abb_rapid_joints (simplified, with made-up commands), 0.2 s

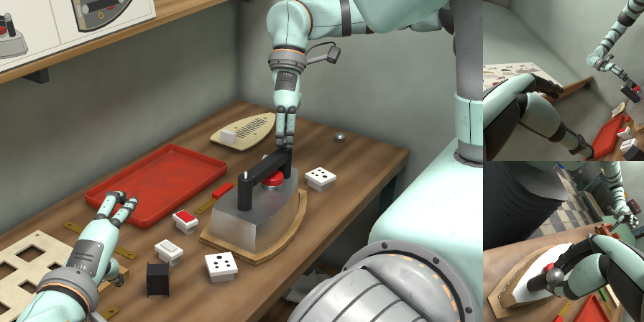R joints 95 85 -83 98 -69 92 64, 460 -270 140, 0 0 -100, -41 91 0, 19, tips 13 22 104, 20 54 105, 5 54 105. L joints 29 79 -32 126 11 23 49, 447 137 166, 34 -77 -53, -22 49 -85, 81, tips 13 10 103, 18 -89 104, 3 -90 105. Torso joints 173. Base. Camera -43 596 650, 49 -72 -49, -82 -58 3
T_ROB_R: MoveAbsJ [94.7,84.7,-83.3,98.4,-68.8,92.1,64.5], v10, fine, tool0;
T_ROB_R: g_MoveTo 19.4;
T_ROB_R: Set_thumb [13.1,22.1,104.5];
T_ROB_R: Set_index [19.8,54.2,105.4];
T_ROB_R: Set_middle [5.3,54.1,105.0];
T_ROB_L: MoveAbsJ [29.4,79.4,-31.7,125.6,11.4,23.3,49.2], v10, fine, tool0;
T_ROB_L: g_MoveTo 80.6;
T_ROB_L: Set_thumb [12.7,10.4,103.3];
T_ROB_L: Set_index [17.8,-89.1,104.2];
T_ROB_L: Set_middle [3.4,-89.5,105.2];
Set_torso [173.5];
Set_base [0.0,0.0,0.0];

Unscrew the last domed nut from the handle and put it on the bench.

T_ROB_R: MoveAbsJ [100.6,77.3,-89.0,91.9,-77.1,110.5,36.4], v150, fine, tool0;
T_ROB_R: g_MoveTo 1.2;
T_ROB_R: Set_thumb [14.1,38.1,99.5];
T_ROB_R: Set_index [18.8,47.2,102.4];
T_ROB_R: Set_middle [5.4,48.1,102.0];
T_ROB_L: MoveAbsJ [29.4,79.5,-31.5,125.7,11.5,23.4,49.2], v10, fine, tool0;
T_ROB_L: Set_index [17.8,-89.0,104.3];
Set_torso [172.6];
